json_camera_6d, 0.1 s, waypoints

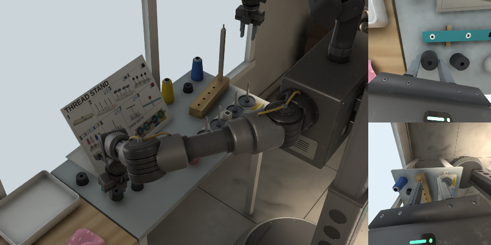R 267 -366 1954, 0 73 68, 87 33 -36, 38. L -234 240 1610, -10 63 77, 81 -40 43, 42. Camera 1309, 0 -74 -68
{"right": {"position": [0.267, -0.366, 1.954], "rotation": [0.486, -0.593, 0.642, 0.874, 0.329, -0.357], "gripper": 0.038}, "left": {"position": [-0.234, 0.240, 1.610], "rotation": [-0.574, -0.671, 0.470, 0.813, -0.397, 0.426], "gripper": 0.042}}

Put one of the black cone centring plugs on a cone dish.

{"right": {"position": [0.268, -0.366, 1.954], "rotation": [0.486, -0.593, 0.642, 0.874, 0.330, -0.357], "gripper": 0.038}, "left": {"position": [-0.203, 0.182, 1.591], "rotation": [-0.574, -0.671, 0.470, 0.813, -0.398, 0.425], "gripper": 0.034}}
